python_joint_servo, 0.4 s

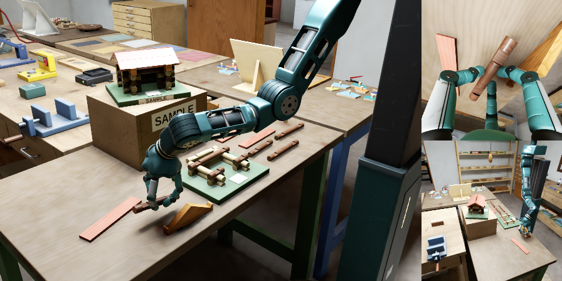R joints -72 27 64 -41 -76 -96, 307 451 56, 6 13 -99, -100 8 -5, 24, tips 0 -24 152, 16 9 151, -16 9 151. Torso joints 824. Base. Camera -366 979 648, 61 -66 -44, -73 -68 1
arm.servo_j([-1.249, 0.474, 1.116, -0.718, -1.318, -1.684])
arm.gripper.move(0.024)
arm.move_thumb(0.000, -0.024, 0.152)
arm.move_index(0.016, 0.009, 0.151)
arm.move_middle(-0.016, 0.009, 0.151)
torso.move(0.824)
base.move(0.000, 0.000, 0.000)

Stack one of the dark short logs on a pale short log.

arm.servo_j([-1.249, 0.266, 1.612, -0.758, -1.584, -1.346])
arm.gripper.move(0.010)
arm.move_thumb(0.000, -0.020, 0.150)
arm.move_index(0.014, 0.008, 0.150)
arm.move_middle(-0.014, 0.008, 0.150)
